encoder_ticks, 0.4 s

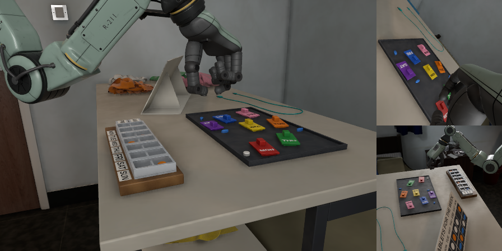R joints 30 26 103 27 -103 -45, 618 -204 123, 0 -9 -100, 90 43 -4, 12, tips 22 34 129, 24 78 131, 8 53 90, -13 48 79. Torso joints 623. Base. Camera 448 -745 230, 20 94 -29, 98 -22 -3
2392,2348,3221,2350,875,1535,12,22,34,129,24,78,131,8,53,90,-13,48,79,623,0,0,2048

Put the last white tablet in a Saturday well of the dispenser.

2410,2400,3088,2414,866,1319,12,22,34,129,24,78,131,8,53,90,-13,48,79,623,0,0,2048
